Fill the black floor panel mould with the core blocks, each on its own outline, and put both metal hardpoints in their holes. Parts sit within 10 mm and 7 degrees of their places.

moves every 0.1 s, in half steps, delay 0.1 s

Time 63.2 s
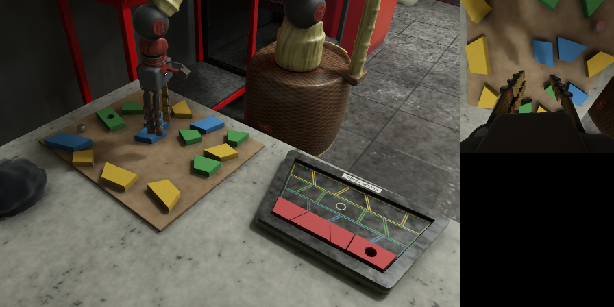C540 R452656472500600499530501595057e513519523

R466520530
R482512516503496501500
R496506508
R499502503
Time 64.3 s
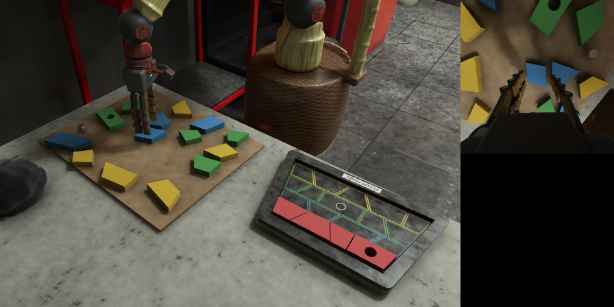C540 R445660477500600500526500596057e509521523

R504498501
R503498501
hold
hold
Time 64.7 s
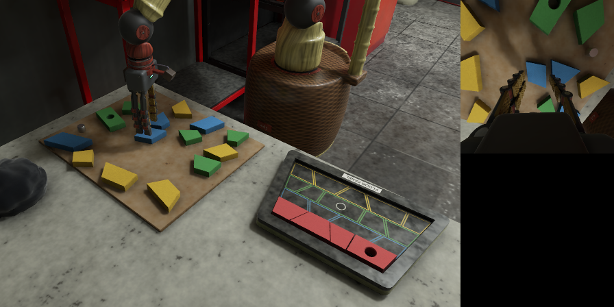C540 R445660477500600500526500596057e509521523

R503502501
R503510501
R503518501
R501520502
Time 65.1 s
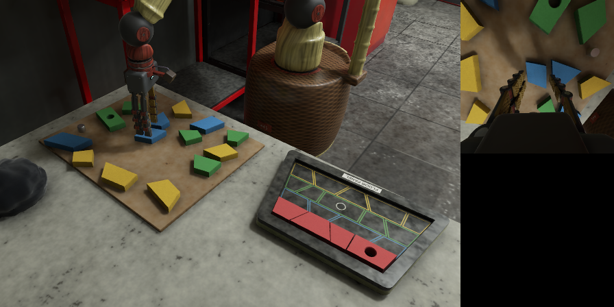C540 R445663477500600500526500596057e508522522

R501522502
R503522501
R503516501
R503508501
